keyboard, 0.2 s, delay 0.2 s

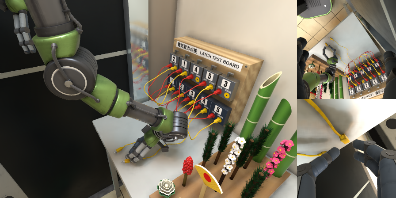R -67 552 425, -71 67 -21, -1 -31 -95, 22, tips 0 -20 145, 12 19 147, -12 19 147. L -344 147 573, 21 97 9, 21 -14 97, 126, tips 0 75 145, 12 -74 147, -12 -74 147. Base. Camera 1370, 0 56 83, 100 0 0

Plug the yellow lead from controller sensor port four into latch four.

R> a4 f8 s1 x11 thumb 0 7 -2 index 0 -5 -2 middle 0 -5 -2
